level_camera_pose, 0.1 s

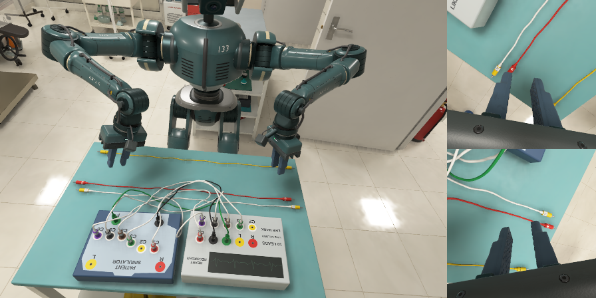R -266 567 485, -34 93 -17, -75 -37 -54, 26. L 214 555 490, 8 99 -14, -35 16 92, 26. Base. Camera 708, 6 71 70, 100 -9 0
R434642371466593483425463446026 L553639373508599486465516592026 B500500500

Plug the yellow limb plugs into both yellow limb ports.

R428643381456589494441465427026 L558641380526596492475514596026
